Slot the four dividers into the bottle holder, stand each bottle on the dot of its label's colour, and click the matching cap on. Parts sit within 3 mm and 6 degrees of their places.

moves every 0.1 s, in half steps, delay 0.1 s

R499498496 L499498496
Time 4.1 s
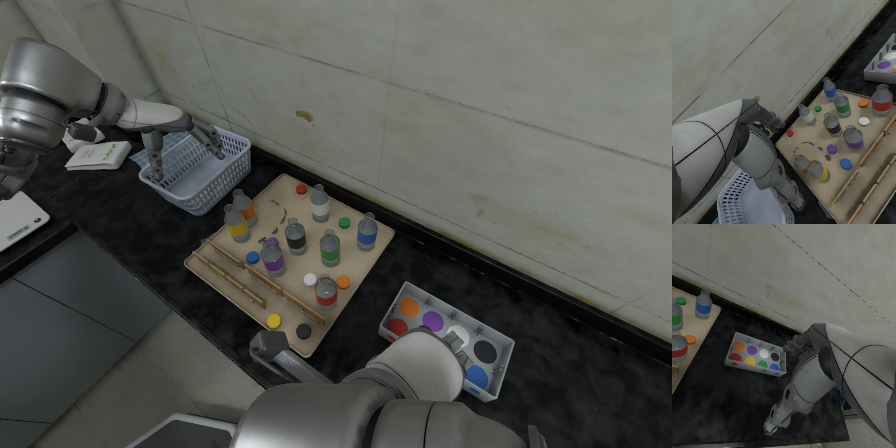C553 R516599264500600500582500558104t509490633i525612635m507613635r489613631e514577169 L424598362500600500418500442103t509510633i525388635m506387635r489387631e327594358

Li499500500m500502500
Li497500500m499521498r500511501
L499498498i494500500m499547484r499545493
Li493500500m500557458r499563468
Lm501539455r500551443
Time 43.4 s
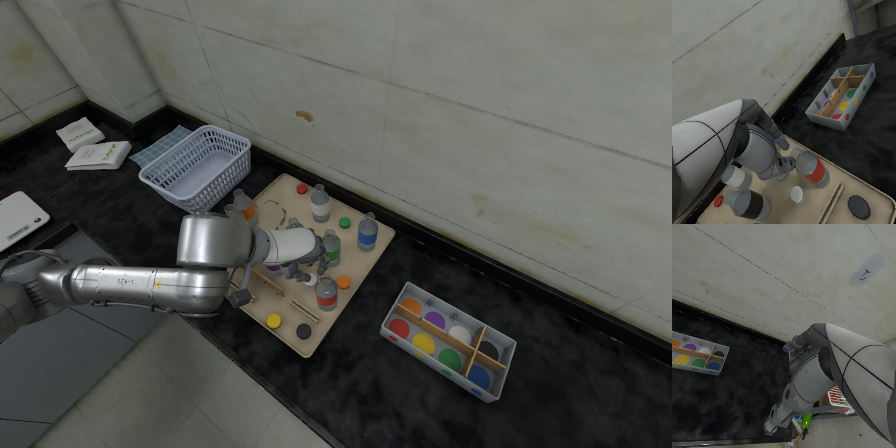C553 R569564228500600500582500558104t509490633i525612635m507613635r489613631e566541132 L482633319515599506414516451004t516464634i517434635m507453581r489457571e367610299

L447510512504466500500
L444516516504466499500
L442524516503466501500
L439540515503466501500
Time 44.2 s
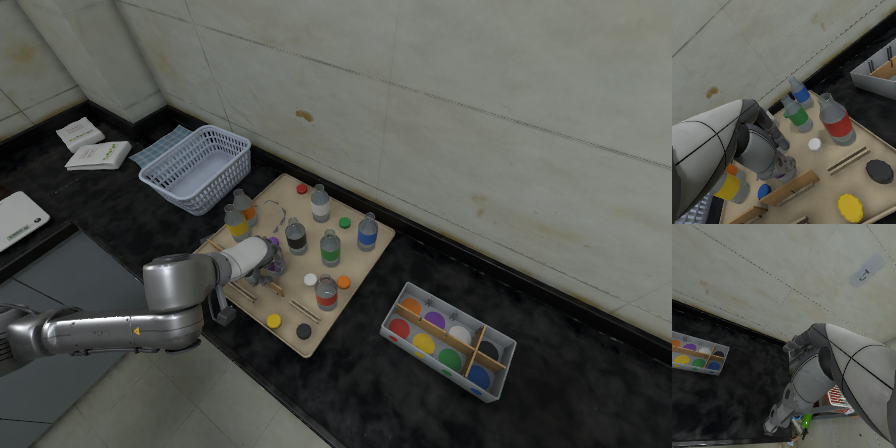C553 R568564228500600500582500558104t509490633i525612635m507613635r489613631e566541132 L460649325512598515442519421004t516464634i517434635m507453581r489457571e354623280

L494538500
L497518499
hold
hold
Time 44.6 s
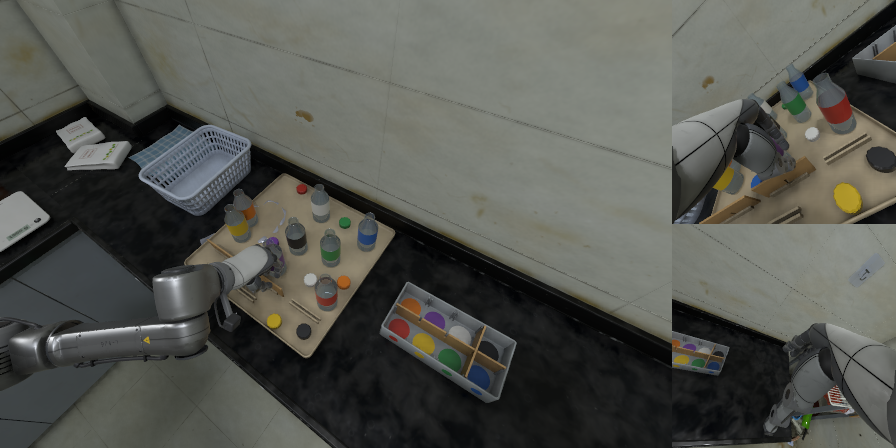C553 R569564228500600500582500558104t509490633i525612635m507613635r489613631e566541132 L459654326511598516443519420004t516464634i517434635m507453581r489457571e353625277

hold
hold
L501498497
L504498499
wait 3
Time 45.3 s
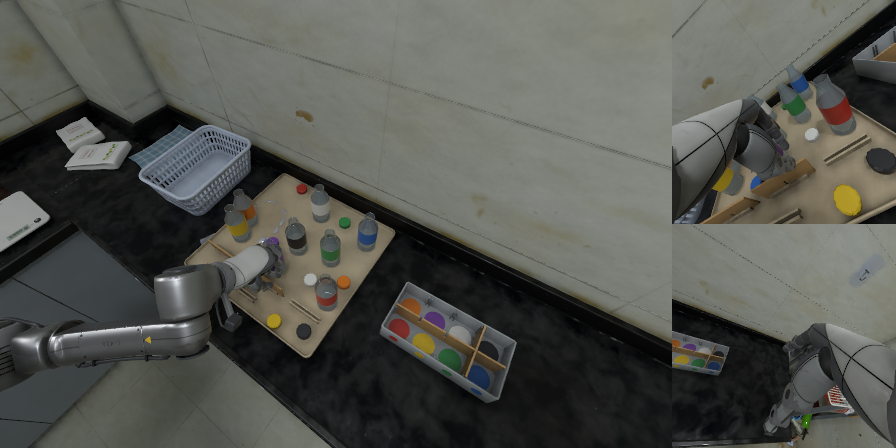C553 R569564228500600500582500558104t509490633i525612635m507613635r489613631e566541132 L460654326511598516443519420004t516464634i517434635m507453581r489457571e354625277

L497510497
L497522497e500504496
L499534498e503506490
L499540498
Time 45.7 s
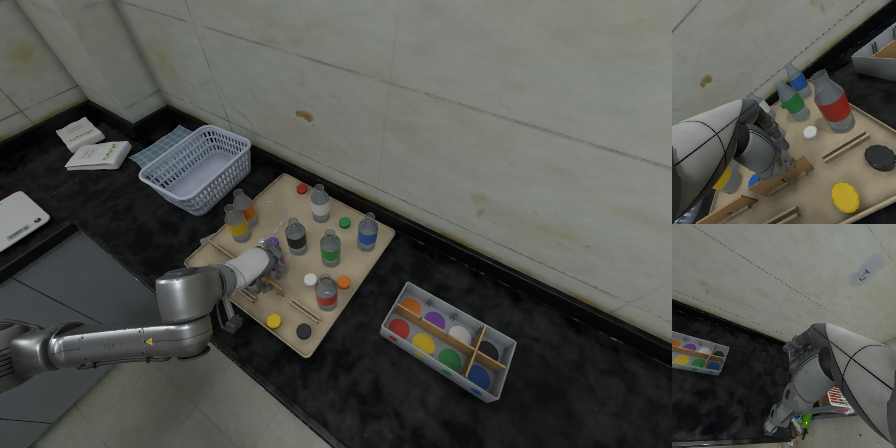C553 R569564228500600500582500558104t509490633i525612635m507613635r489613631e566541132 L459659326511598516443519420004t516464634i517434635m507453581r489457571e354626276

L499534498
L497522499
L497510499
hold
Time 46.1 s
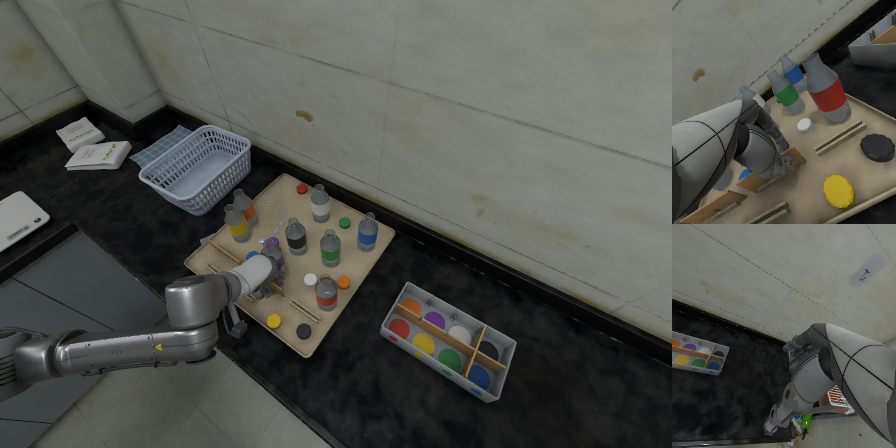C553 R569564228500600500582500558104t509490633i525612635m507613635r489613631e566541132 L459664326511598516443519420004t516464634i517434635m507453581r489457571e354628273

hold
Lt500498500i500501500
Lt501495500i501504500
Lt501495500
Lt501495500i500505500
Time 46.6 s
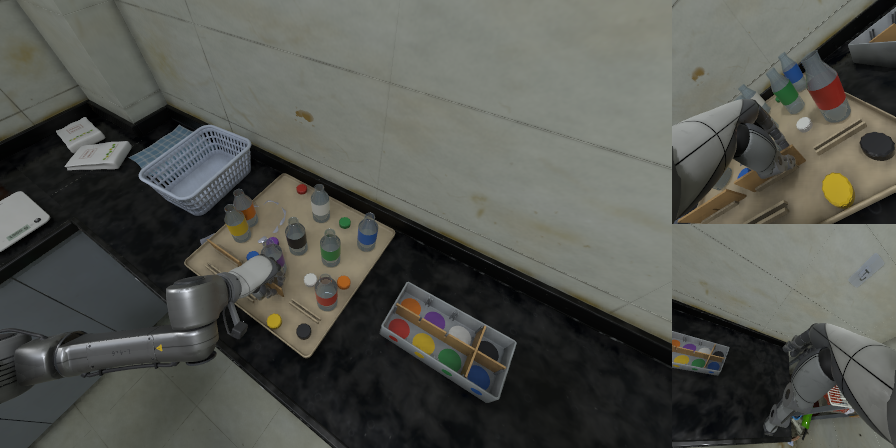C553 R569564228500600500582500558104t509490633i525612635m507613635r489613631e566541132 L459665326511598516443519420000t517460634i518437635m507453581r489457571e354628273

Lt501496500i500504500
Lt501496500i500505500
Lt500499499i500502499
Lt501487495i502514495m500500498r500500499
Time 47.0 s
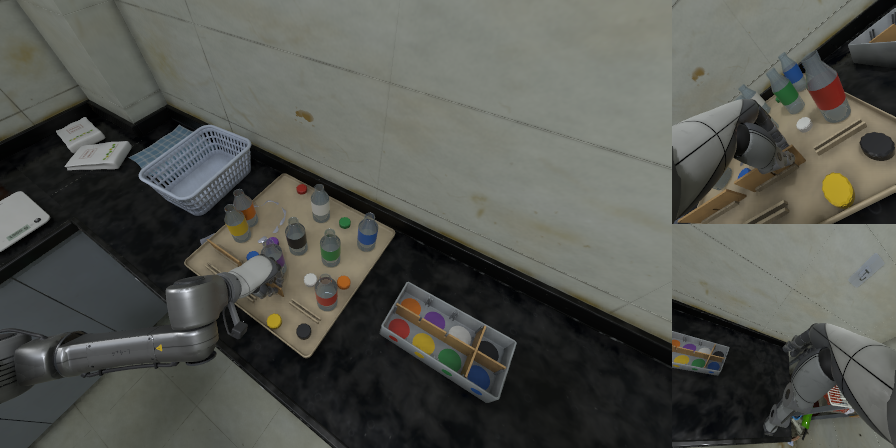C553 R569564228500600500582500558104t509490633i525612635m507613635r489613631e566541132 L459664326511598516443519420000t517458635i517440636m507453581r489457571e354628273

Lt503474488i505525487m500500496r500500497
Lt504466483i507532482r500500497
Lt504467483m500500497r500500497
L499496498t504467483m500500497r500500497
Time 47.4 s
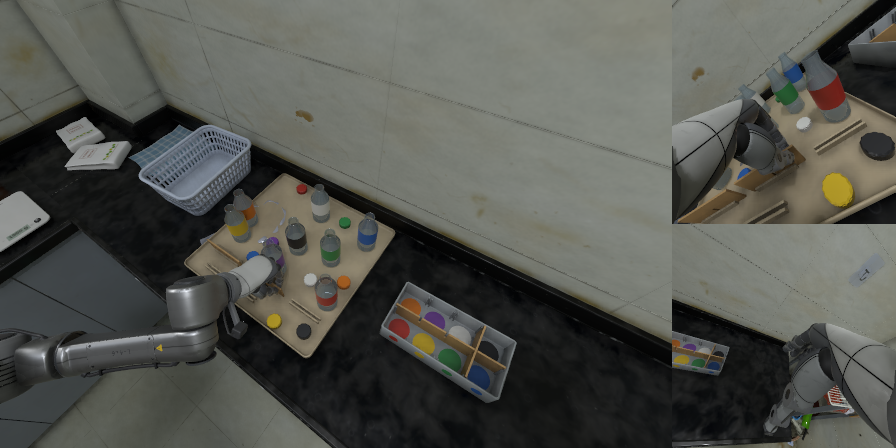C553 R569564228500600500582500558104t509490633i525612635m507613635r489613631e566541132 L459665326511598516443519420000t518456634i518442635m507453576r489457568e354628273

L499484498t504468484m500500497r500500497
L499468498t504468484m500500497r500499497
L501446497t504468484m500500497r500499497
L503428497t504468484m500500497r500499497
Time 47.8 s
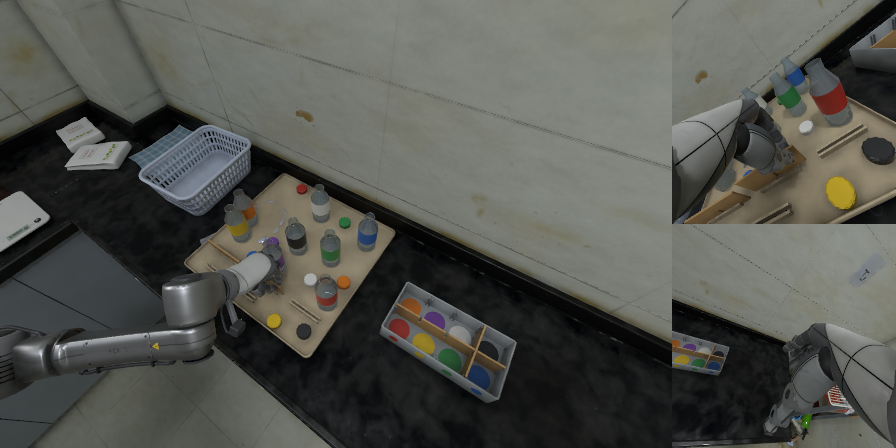C553 R569564228500600500582500558104t509490633i525612635m507613635r489613631e566541132 L459658325512598516443519420000t518456634i518442635m507453572r489456564e354626275

L510410494498502501500t504468484m500500497r500499497e514470551
L518400491498506501500t504468484m500500497e522464560
L531398486501510502500t504468484m500499497r500499499e534464564
L543406479499514503500t504468484r500498499
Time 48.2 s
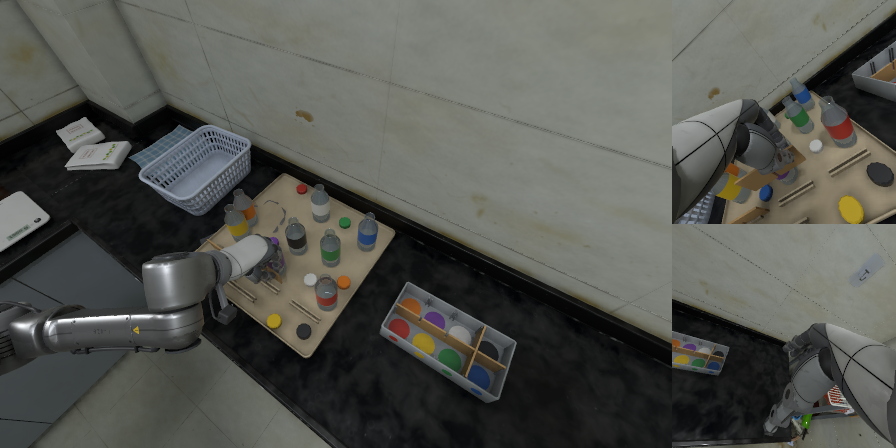C553 R569564228500600500582500558104t509490633i525612635m507613635r489613631e566541132 L465636323512598515438519424000t518456634i518442635m507452568r489454561e357619286

L558422473499522503500t504468484
L569440468498530501500t504468484
L571460468498534501500t504468484
L568476471496534501500t504468484
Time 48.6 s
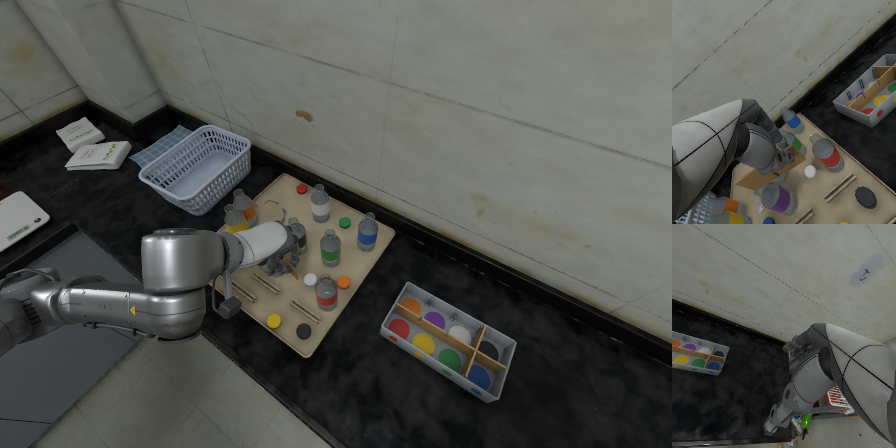C553 R569564228500600500582500558104t509490633i525612635m507613635r489613631e566541132 L477625318513598512425518436000t518456634i518442635m507452568r489453560e369614298

L564490471496534501500t504468484
L560496472498534501500t504468484
L558502473498534501500t504468484
L559508475498534501500t504468484
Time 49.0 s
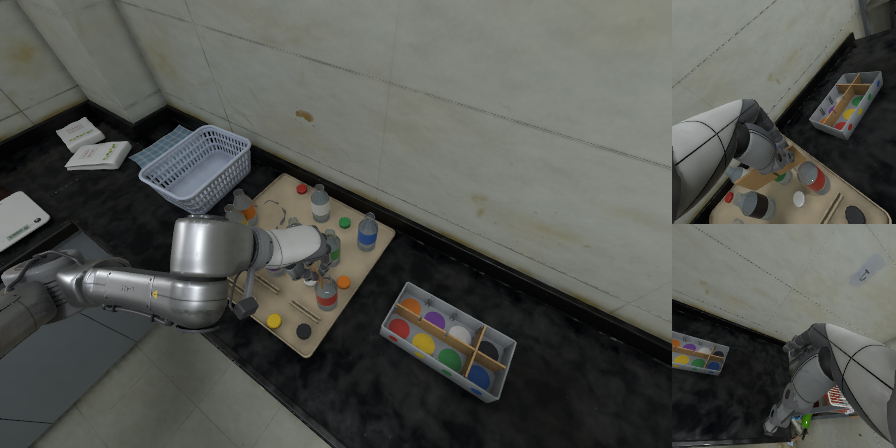C553 R569564228500600500582500558104t509490633i525612635m507613635r489613631e566541132 L491625312513599507411515457000t518456634i518442635m507452568r489453560e379610303

L557512475498534501500t504468484
L554514474498534501500t504468484
L552514475498534501500t504468484
L553516477498534501500t504468484
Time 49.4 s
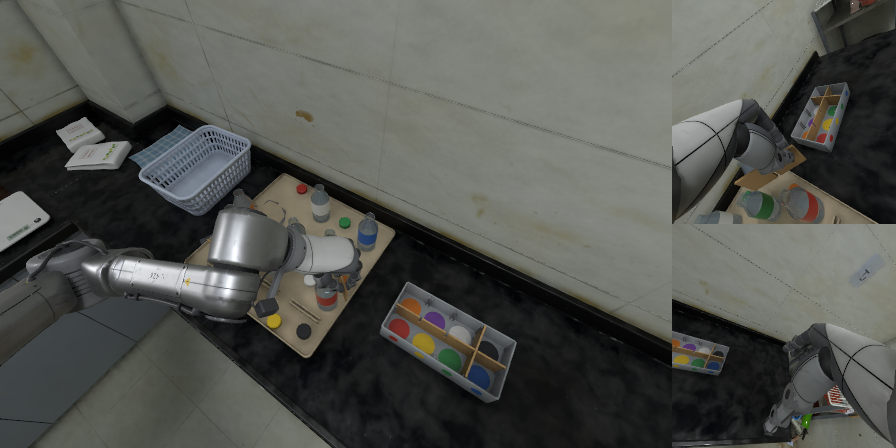C553 R569564228500600500582500558104t509490633i525612635m507613635r489613631e566541132 L503628307512599503403513480000t518456634i518442635m507452568r489453560e388608307

L555516476498534501500t504468484
L556518473500536500500t504468484
L556518473500536500500t504468484
L557520475500534500500t504468484
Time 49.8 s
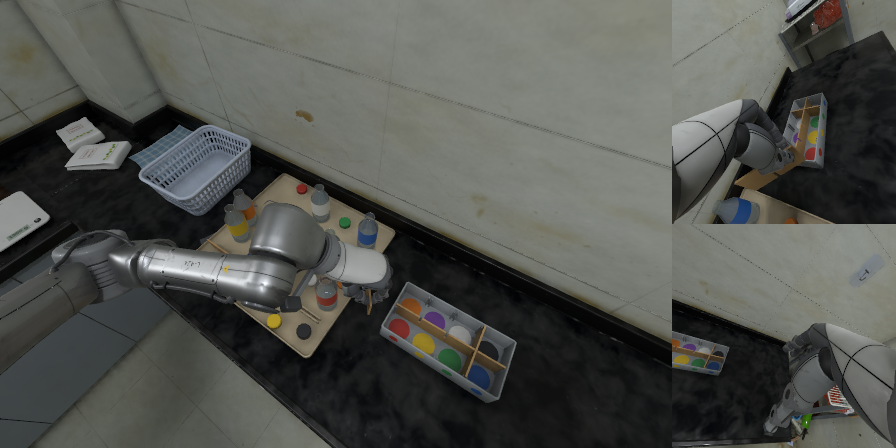C553 R569564228500600500582500558104t509490633i525612635m507613635r489613631e566541132 L515632302511599500401511506000t518456634i518442635m507452568r489453560e399606309

L559520475498532501500t504468484
L560522472498534501500t504468484
L564522471500534500500t504468484
L567524469500534500500t504468484
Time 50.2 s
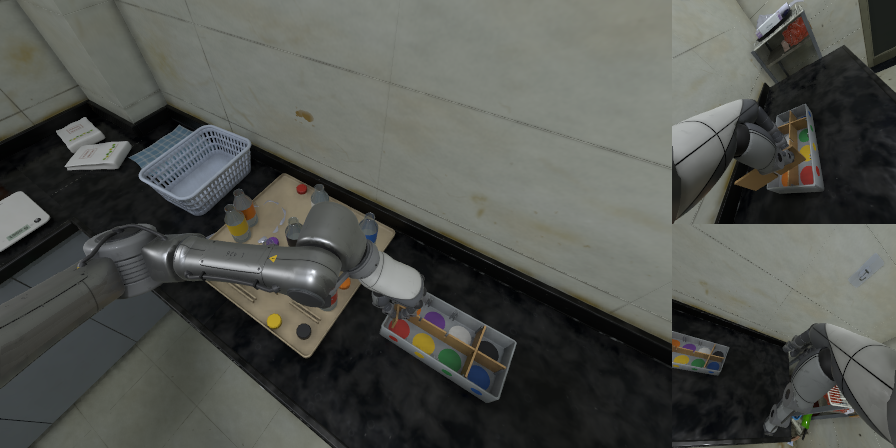C553 R569564228500600500582500558104t509490633i525612635m507613635r489613631e566541132 L528637296509600497405509531000t518456634i518442635m507452568r489453560e414603310

L573528467501534502500t504468484
L575532466503532501500t504468484
L568534466502526499500t504468484
L556534473502518499500t504468484
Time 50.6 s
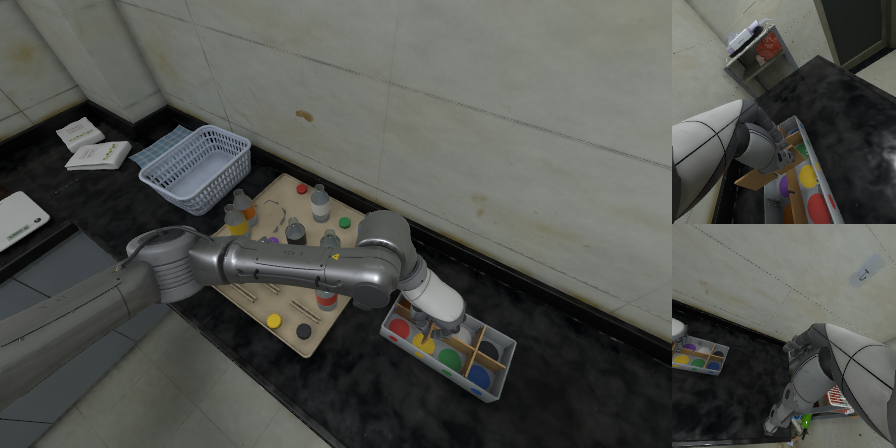C553 R569564228500600500582500558104t509490633i525612635m507613635r489613631e566541132 L544644289506600495415508553000t518456634i518442635m507452568r489453560e433602305

L535530484502510499500t504468484
L516524492t504468484
L503512497t504468484
L497504499499500498500t504468484
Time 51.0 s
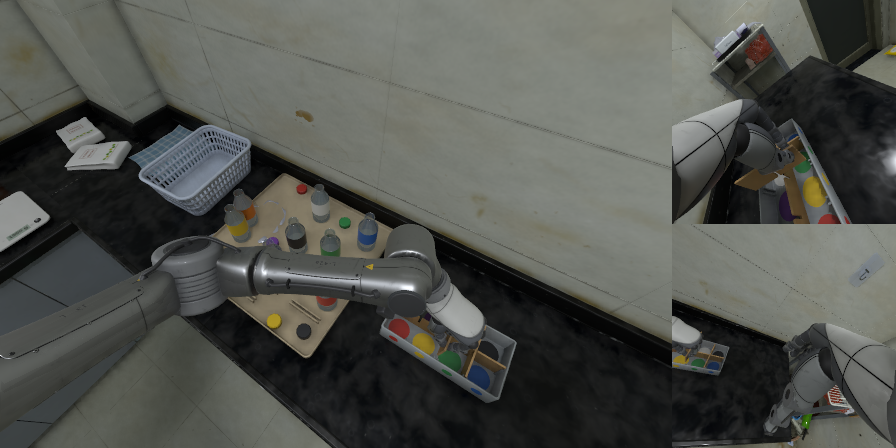C553 R569564228500600500582500558104t509490633i525612635m507613635r489613631e566541132 L550649287506600496418507556000t518456634i518443635m507452568r489453560e439603302

Lt504468484
L497498499t504468484
Lt504468484
L497500499499500496500t504468484
L496504501496498491500t504468484
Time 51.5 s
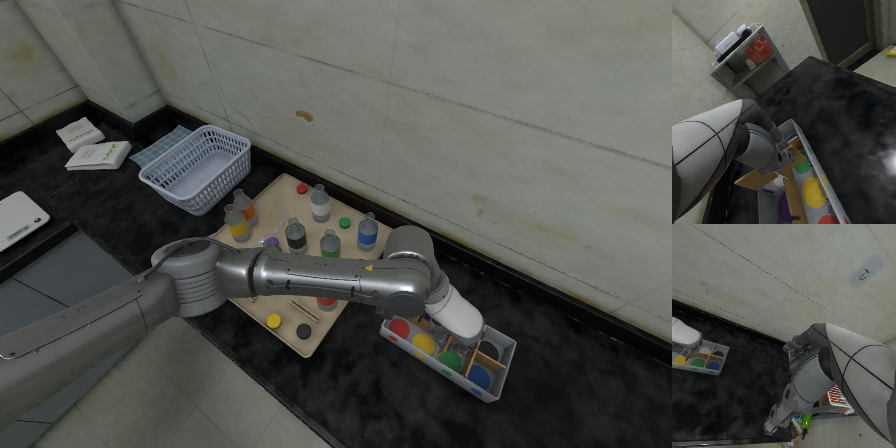C553 R569564228500600500582500558104t509490633i525612635m507613635r489613631e566541132 L549650287507600495418508557000t518456634i518443635m507452568r489453560e439603302

L498508501t504468484
L497510499t504468484
L499508496t504468484
L497508499t504468484
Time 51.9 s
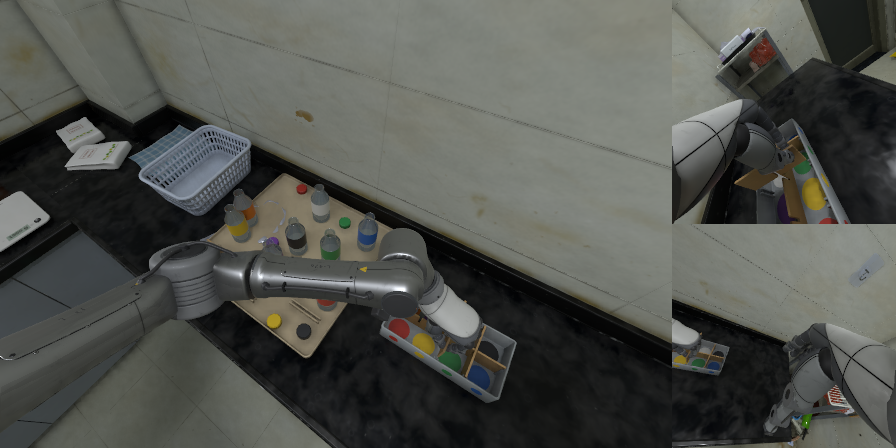C553 R569564228500600500582500558104t509490633i525612635m507613635r489613631e566541132 L549652287510599494418512556000t518456634i518443635m507452568r489453560e437605301

L497508499t504468484
L497512499t504468484
L497516499t504468484
L497522499t504468484
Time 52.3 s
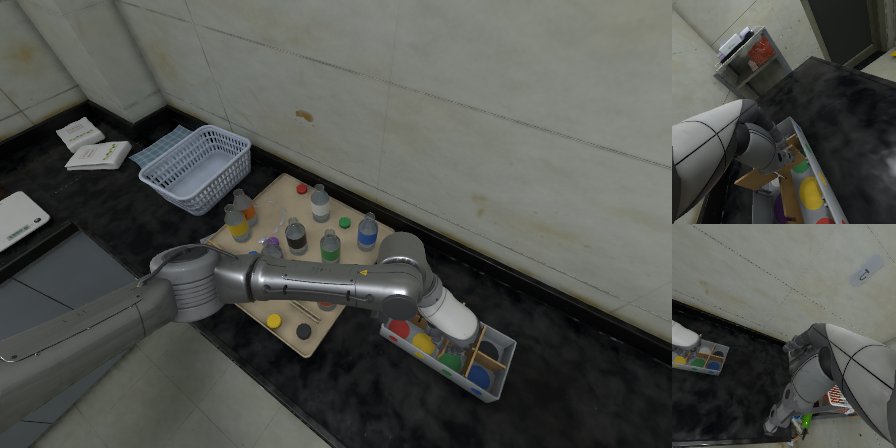C553 R569564228500600500582500558104t509490633i525612635m507613635r489613631e566541132 L549654287510599494418512556000t518456634i518443635m507452568r489453560e437606300

L498528501t504468484
L497530499t504468484
L499528498t504468484
L497526499t504468484
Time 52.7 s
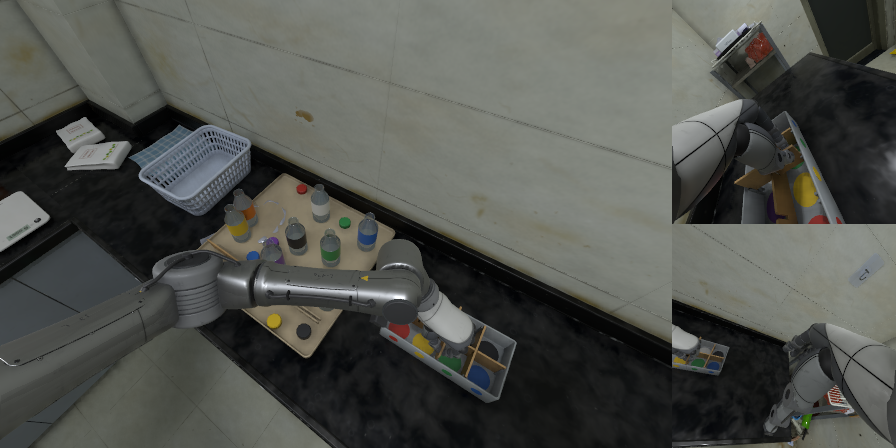C553 R569564228500600500582500558104t509490633i525612635m507613635r489613631e566541132 L549661287510599493418512556000t518456634i518443635m507452568r489453560e438609298

L497520499t504468483
L497516499t504468484
Lt504468484
Lt504468484
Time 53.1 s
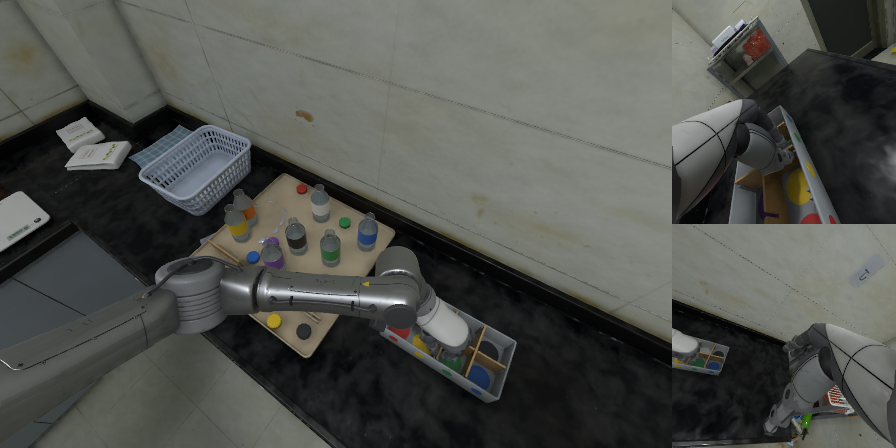C553 R569564228500600500582500558104t509490633i525612635m507613635r489613631e566541132 L549665287510599493418512556000t518456634i518442635m507452568r489453560e438610297

Lt504468484
Lt504468484
Lt503475489i505524488
L499500498t501491497i502508497
Lt500501500i500499500
hold
L497498499
Lt500500499i500500499
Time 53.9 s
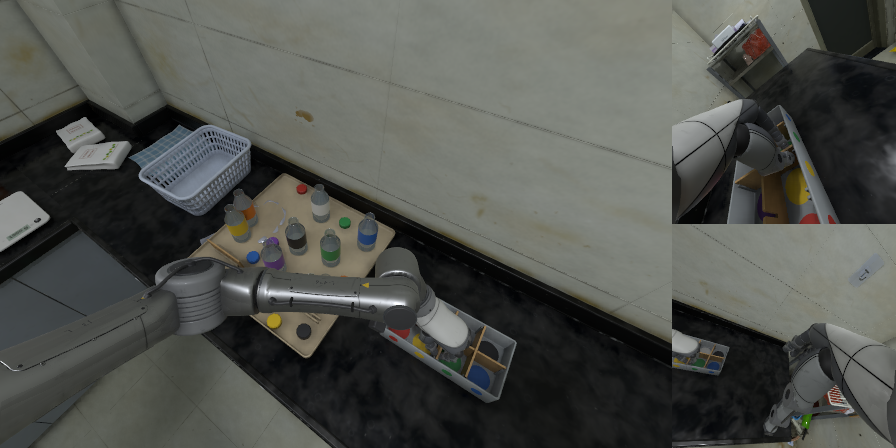C553 R569564228500600500582500558104t509490633i525612635m507613635r489613631e566541132 L549665287510599494418512556000t517458634i518440635m507452568r489453560e438610297

Lt500502500i500498500
Lt499507500i499493500m500501503r500502503
L499494498t498512500i498488500m500500505r500503507
L499484498t499509500i499491500m500503505r500503507
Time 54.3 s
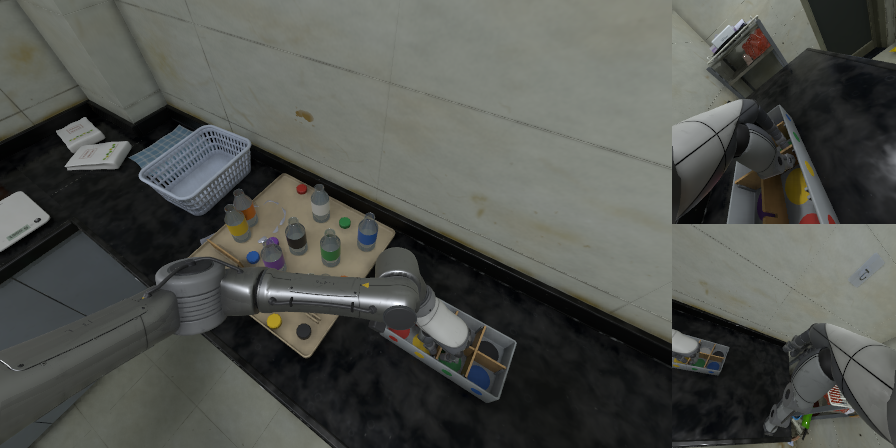C553 R569564228500600500582500558104t509490633i525612635m507613635r489613631e566541132 L549665287510599494418512556006t516465634i517433635m507452571r489455564e438610297

L498468501m500501506r500501506
L493446503m499499505r500500504
L483430507500498500500m499499505r500500503
L464422517500492500500m500500502
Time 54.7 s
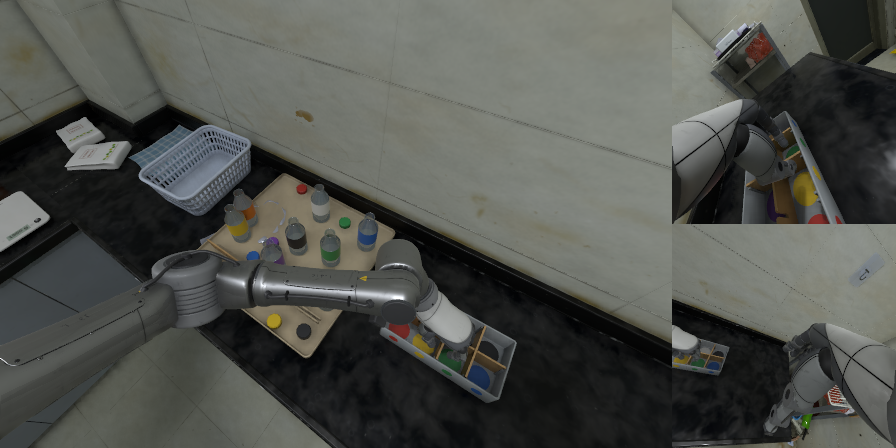C553 R569564228500600500582500558104t509490633i525612635m507613635r489613631e566541132 L548655288511599494418512555013t515470634i517428635m507453577r489456570e436607301

L442424527500488500500m500500502
L426434536498484501500m500500502
L415446540499478503500
L409458542499474503500
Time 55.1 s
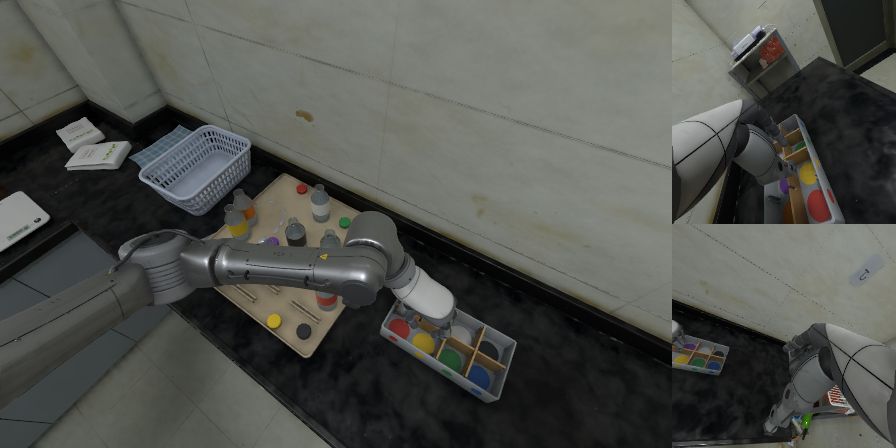C553 R569564228500600500582500558104t509490633i525612635m507613635r489613631e566541132 L534641295511599496411512544013t515470634i517428635m507453580r489456571e419603309

L407468543499470503500
L406476546499468503500
L406480546499466503500
L408484545501464502500
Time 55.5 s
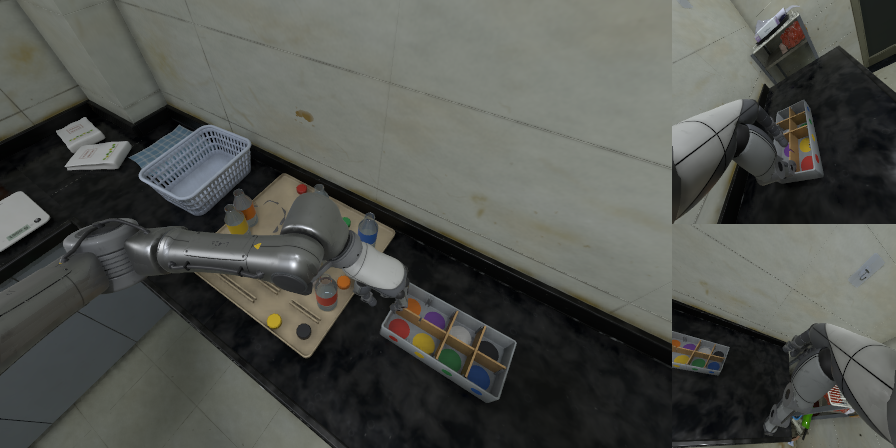C553 R569564228500600500582500558104t509490633i525612635m507613635r489613631e566541132 L514635305511599498403511522013t515470634i517428635m507453580r489456571e397601312

L411488542501464502500
L413490541499464503500
L417492539499464503500
L417494539501464502500
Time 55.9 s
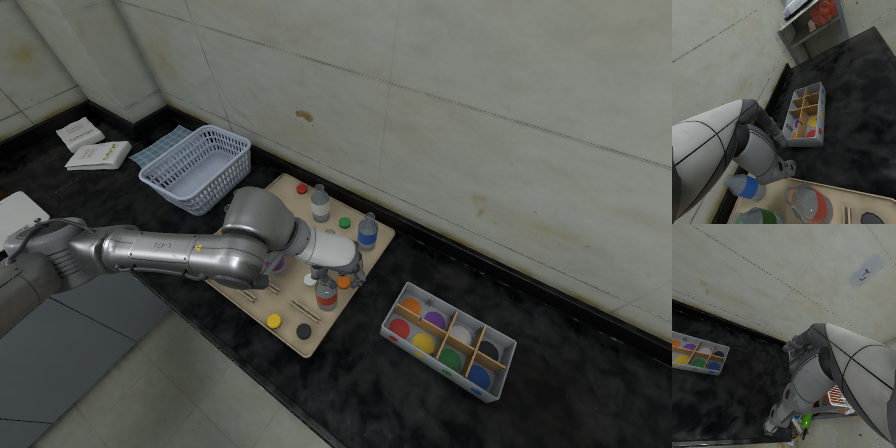C553 R569564228500600500582500558104t509490633i525612635m507613635r489613631e566541132 L495632314511599501401511496013t515470634i517428635m507453580r489456571e378600310

L417496539501466502500
L419496539499466503500
L419498539499464503500
L417500541501462502500
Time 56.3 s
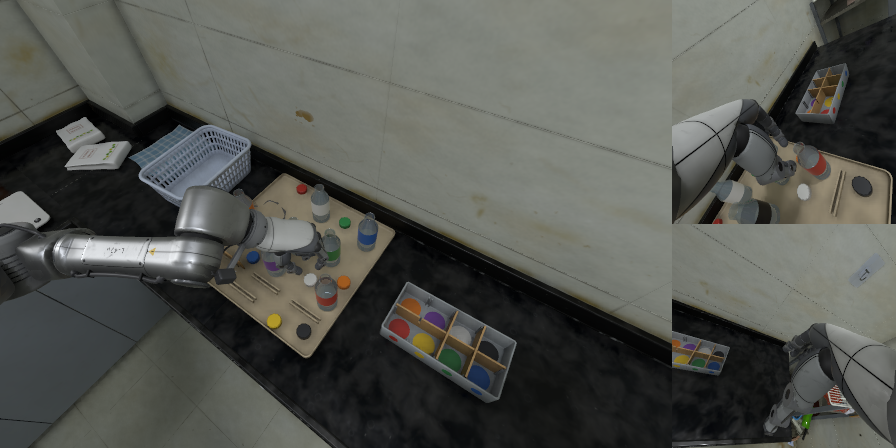C553 R568564228500600500582500558104t509490633i525612635m507613635r489613631e566541132 L478631322510600503405510470013t515470634i517428635m507453580r489456571e362597305

L416500542501464502500
L411502542499464503500
L410506544499464503500e443502464
L406510546501464504500
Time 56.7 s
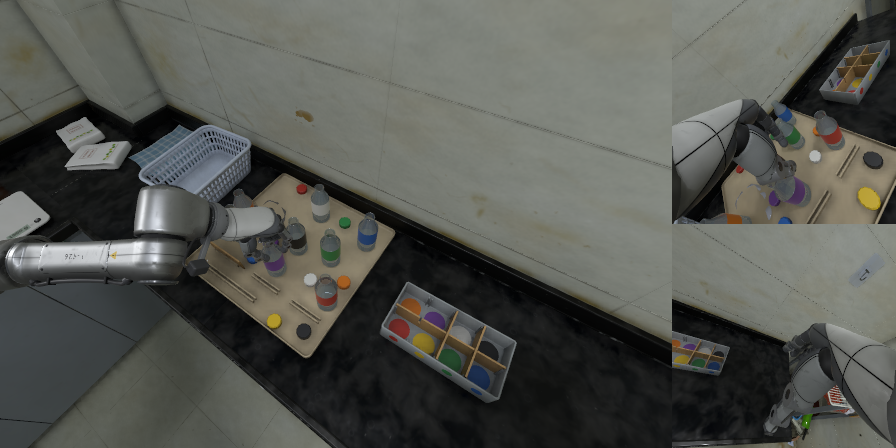C553 R568564228500600500582500558104t509490633i525612635m507613635r489613631e566541132 L459632332508600504416509446013t515470634i517428635m507453580r489456571e348596298

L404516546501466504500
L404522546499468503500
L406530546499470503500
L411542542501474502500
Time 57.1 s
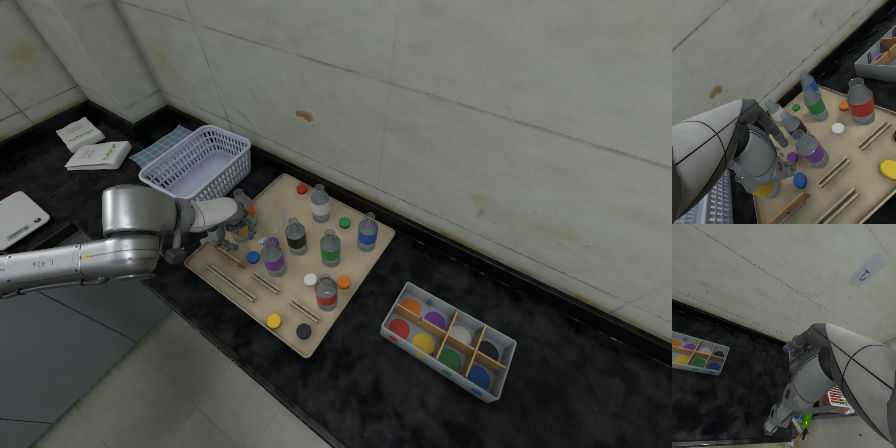C553 R568564228500600500582500558104t509490633i525612635m507613635r489613631e566541132 L439636342506600505431508428013t515470634i517428635m507453580r489456571e336596288

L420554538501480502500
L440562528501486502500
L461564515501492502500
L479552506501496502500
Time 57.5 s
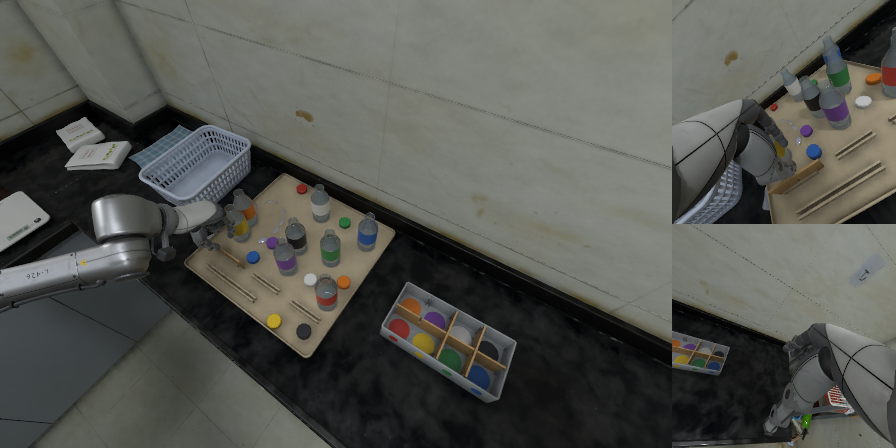C553 R568564228500600500582500558104t509490633i525612635m507613635r489613631e566542132 L426649348505600505439507421013t515470634i517428635m507453580r489456571e332602280

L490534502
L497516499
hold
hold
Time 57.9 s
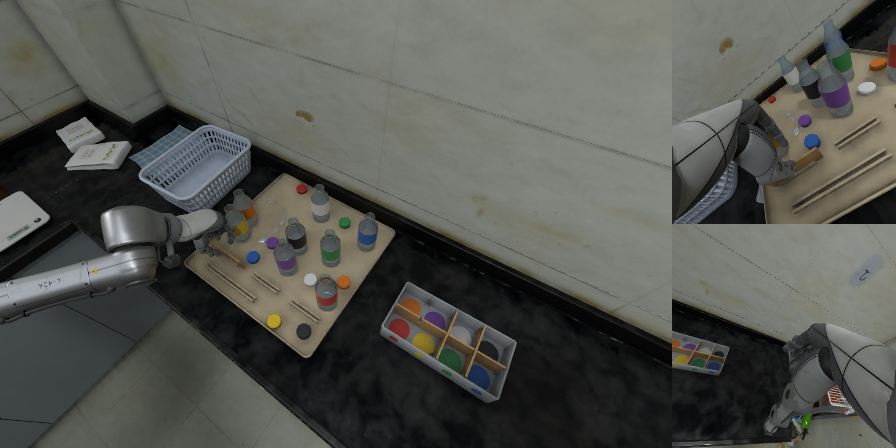C553 R569564228500600500582500558104t509490633i525612635m507613635r489613631e566542132 L425654349504600506440507421013t515470634i517428635m507453580r489456571e333604278

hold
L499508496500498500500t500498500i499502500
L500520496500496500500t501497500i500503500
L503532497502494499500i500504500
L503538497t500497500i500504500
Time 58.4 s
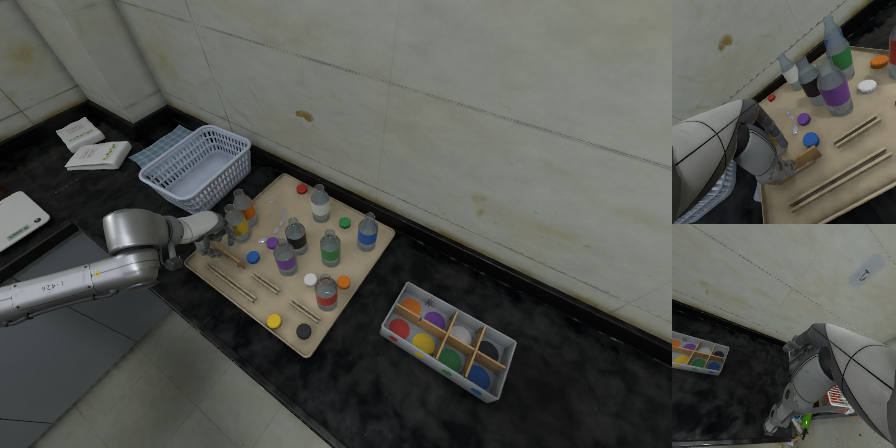C553 R568564228500600500582500558104t509490633i525612635m507613635r489613631e566541132 L425657349504600506441507419009t516468634i517430635m507453580r489456571e334608277

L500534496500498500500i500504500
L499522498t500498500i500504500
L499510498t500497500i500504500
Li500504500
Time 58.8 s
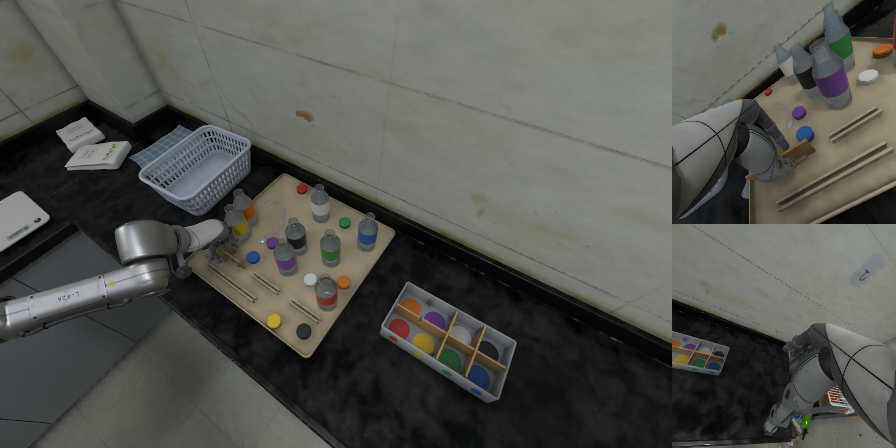C553 R568564228500600500582500558104t509490633i525612635m507613635r489613631e566541132 L426664349504600506443507418004t516465634i517435635m507453580r489456571e336612275

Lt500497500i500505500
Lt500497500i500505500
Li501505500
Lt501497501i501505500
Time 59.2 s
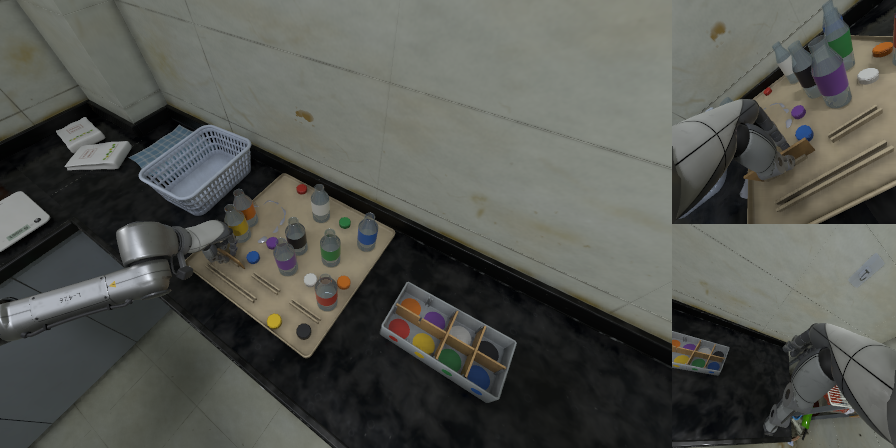C553 R568564228500600500582500558104t509490633i525612635m507613635r489613631e566541132 L426664349504600506443507418000t517461634i517441636m507453580r489456571e336612275

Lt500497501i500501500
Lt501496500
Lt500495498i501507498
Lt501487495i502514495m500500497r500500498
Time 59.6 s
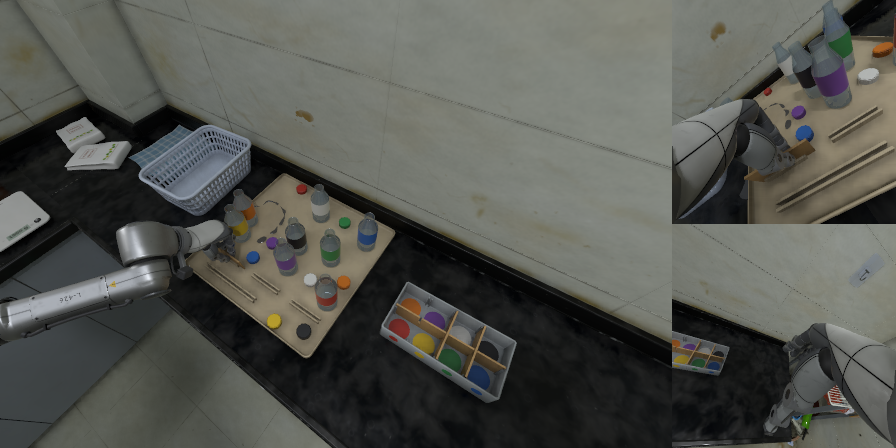C553 R569564228500600500582500558104t509490633i525612635m507613635r489613631e566541132 L426664349504600506443507418000t517460635i518443636m507453580r489456571e336612275

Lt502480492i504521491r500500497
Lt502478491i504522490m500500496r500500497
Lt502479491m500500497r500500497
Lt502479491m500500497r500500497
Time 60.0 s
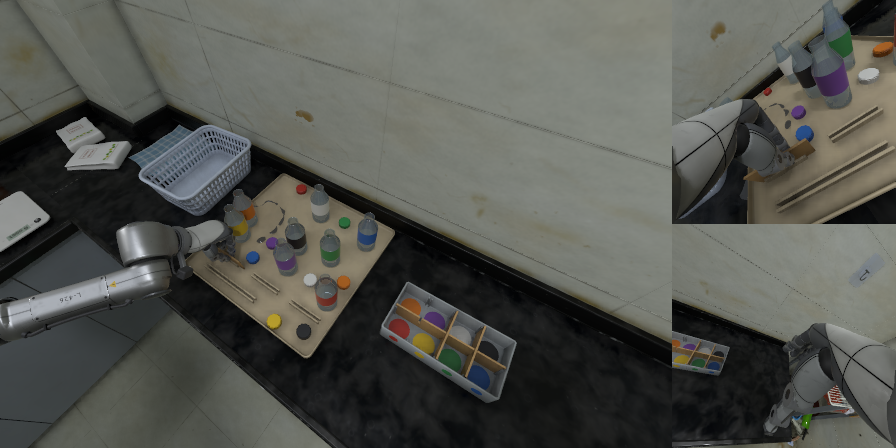C553 R568564228500600500582500558104t509490633i525612635m507613635r489613631e566541132 L426664349504600506443507418000t517458634i518444636m507453576r489456567e336612275

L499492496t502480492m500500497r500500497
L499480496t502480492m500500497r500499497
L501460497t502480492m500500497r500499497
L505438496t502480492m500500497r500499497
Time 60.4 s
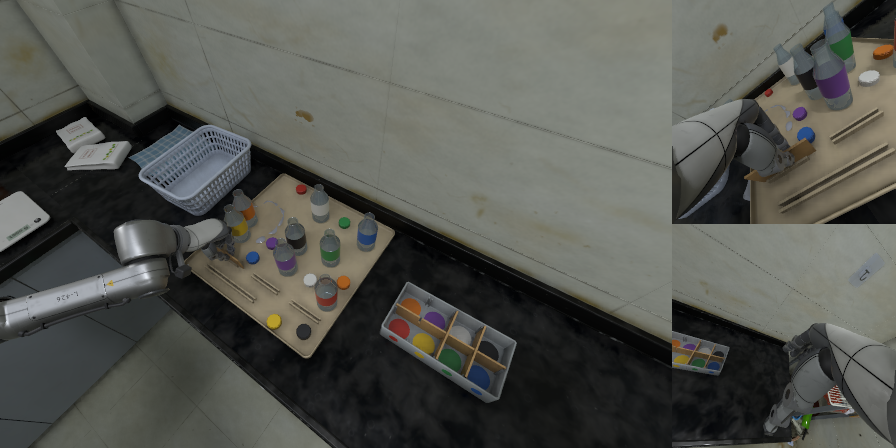C553 R568564228500600500582500558104t509490633i525612635m507613635r489613631e566541132 L426658349504600506443508418000t517458634i519444636m507453571r489455563e335610276

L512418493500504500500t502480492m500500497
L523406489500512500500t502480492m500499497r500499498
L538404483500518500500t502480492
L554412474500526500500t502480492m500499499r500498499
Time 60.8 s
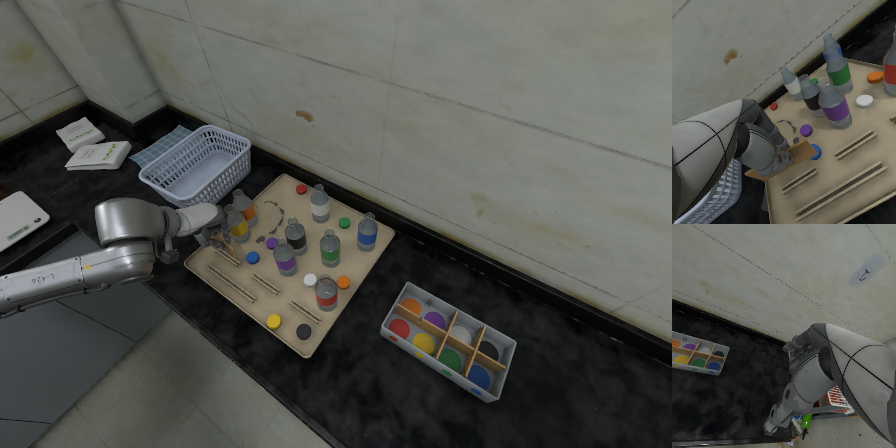C553 R568564228500600500582500558104t509490633i525612635m507613635r489613631e566542132 L432639346505600506435508425000t517458634i519444636m507452568r489454560e333599283

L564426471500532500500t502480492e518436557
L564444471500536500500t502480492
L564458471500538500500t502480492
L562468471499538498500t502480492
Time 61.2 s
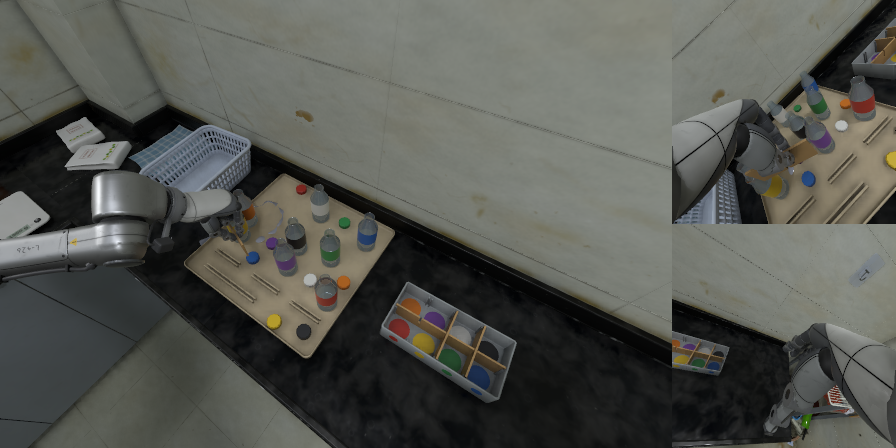C553 R569564228500600500582500558104t509490633i525612635m507613635r489613631e566541132 L445629341505600505419508442000t517458634i519444636m507452568r489453560e337587294

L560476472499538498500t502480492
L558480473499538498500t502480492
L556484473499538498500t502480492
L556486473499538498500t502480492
